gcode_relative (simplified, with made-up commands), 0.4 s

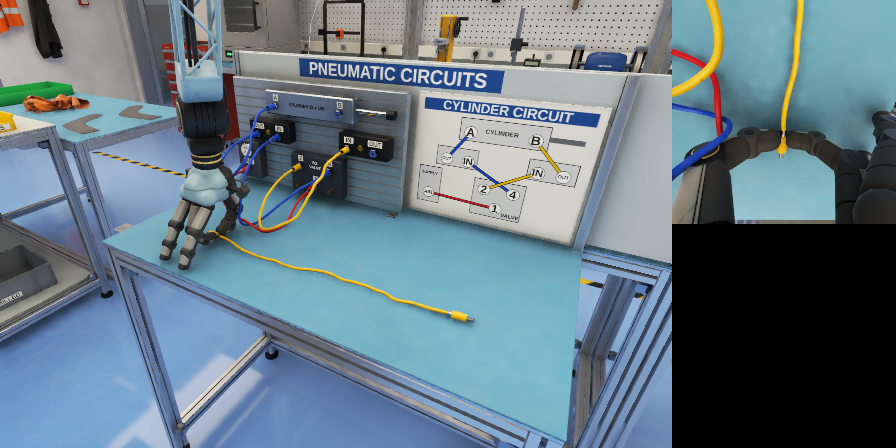R 589 -54 809, -1 5 -100, -99 13 1, 4, tips 0 -16 156, 30 116 164, 0 11 159, -30 113 166. Base. Camera -16 -624 1268, 80 36 -48, 41 -91 -1

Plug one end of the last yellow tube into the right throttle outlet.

G91 G1 X-53.3 Y0.2 Z62.5 A0.0 B0.0 C0.0 S0.0
M100 (index) 0.0 -8.9 5.7
M100 (middle) 0.0 -0.9 -0.6
M100 (ring) 0.0 -8.4 4.6
